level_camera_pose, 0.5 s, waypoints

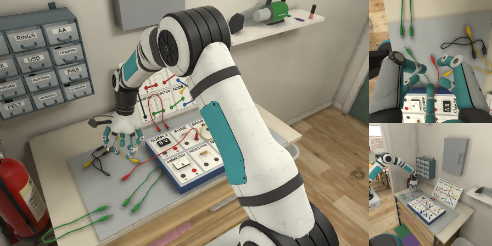R -206 661 658, -15 97 -19, 42 24 87, 36, tips 0 -26 133, 34 -11 147, 15 21 132, -15 21 133, -33 -11 146. Base. Camera 811, 1 63 77, 100 -1 0
R449665414485597481542524587036t500500500i500500500m500500500r500500500l500500500 B500500500

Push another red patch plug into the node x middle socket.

R449690415481596477561529573036
